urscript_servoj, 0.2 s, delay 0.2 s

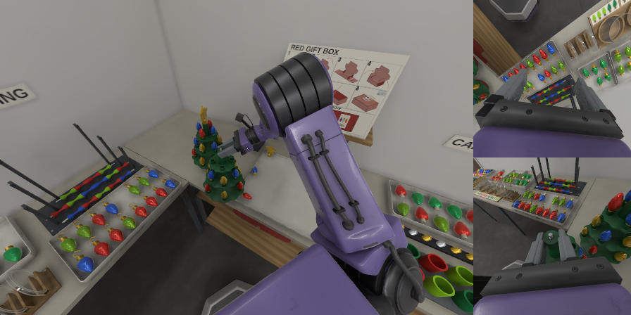R joints 138 -10 -26 106 121 -97 72, 548 -197 278, 33 80 -50, 92 -39 -1, 27. L joints 168 44 16 89 -10 -110 34, 476 400 425, 0 0 -100, 21 98 0, 94. Torso joints 753. Base. Head -28 46. Camera 122 -38 711, 61 -33 -72, -47 -88 0
servoj([2.4154, -0.1765, -0.4583, 1.8439, 2.1155, -1.6899, 1.2538]) # right
rq_move(181) # right
servoj([2.9302, 0.7687, 0.2790, 1.5481, -0.1690, -1.9147, 0.5917]) # left
rq_move(0) # left
set_torso([0.753])
set_base([0.000, 0.000, 0.0000])
set_head([-0.4870, 0.8025])

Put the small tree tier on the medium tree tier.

servoj([2.3959, -0.1728, -0.4544, 1.8414, 2.1203, -1.6812, 1.2342]) # right
rq_move(197) # right
servoj([2.9273, 0.7683, 0.2796, 1.5473, -0.1695, -1.9136, 0.5911]) # left
set_base([0.000, 0.000, 0.0004])
set_head([-0.4866, 0.8001])
